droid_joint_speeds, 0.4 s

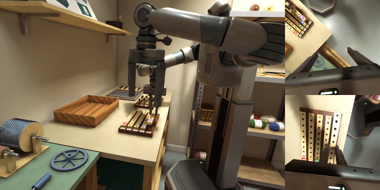R joints 70 6 -85 105 72 -98 30, 468 86 862, 0 0 -100, -92 38 0, 23. L joints 97 62 -85 92 -86 101 -119, 603 460 1065, 0 -1 -100, -50 86 0, 128. Torso joints 712. Base. Camera 708 1022 1229, -17 -95 -26, -99 16 5

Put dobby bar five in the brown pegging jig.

[0.00, -0.01, 0.00, -0.01, 0.00, 0.00, 0.00, 0.90, 0.00, 0.00, 0.00, 0.00, 0.00, 0.00, 0.00, 0.00, 0.000, 0.000, 0.000, 0.000]
